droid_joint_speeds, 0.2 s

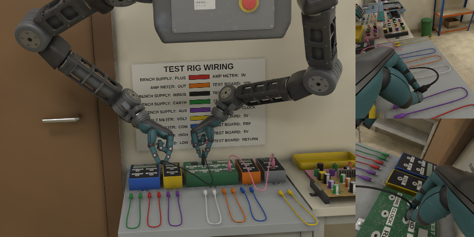R joints 22 19 -58 79 68 -57 -47, 355 26 91, -25 4 -97, 10 99 2, 0, tips 15 37 124, 16 52 125, 6 45 64, -10 42 57. L joints 56 59 -118 112 110 -34 -57, 161 164 139, -50 -1 -87, -1 100 0, 0, tips 15 -35 124, 16 -57 125, 7 -45 63, -10 -43 55. Torso joints 590. Base. Camera -1296 153 610, 97 -3 -23, -4 -100 -4

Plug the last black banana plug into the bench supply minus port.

[0.00, 0.00, 0.00, 0.00, 0.00, 0.00, 0.00, 1.00, 0.000, 0.000, 0.000, 0.000, 0.000, 0.000, 0.000, 0.000, 0.000, 0.000, 0.000, 0.000, 0.00, 0.00, 0.00, 0.00, 0.00, 0.00, 0.00, 1.00, 0.000, 0.000, 0.000, 0.000, 0.000, 0.000, 0.000, 0.000, 0.000, 0.000, 0.000, 0.000, 0.000, 0.000, 0.000, 0.00]
